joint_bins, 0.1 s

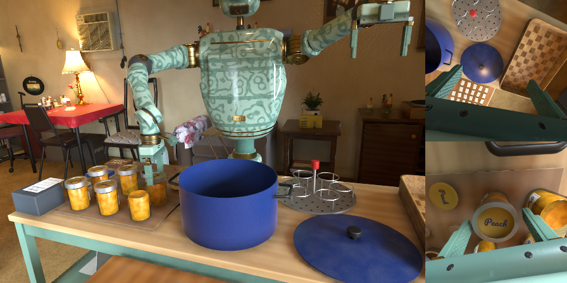R joints 92 25 -125 64 123 -66 141, 558 -231 889, 0 0 -100, 100 4 0, 86. L joints 126 49 -109 61 154 -133 59, 523 435 1263, 0 0 -100, 0 100 0, 110. Torso joints 399. Base. Camera 1428 199 1282, -93 -24 -28, -23 97 -5

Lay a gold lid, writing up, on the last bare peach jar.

131 130 129 132 128 125 126 198 128 128 128 128 128 128 128 255 128 128 128 128
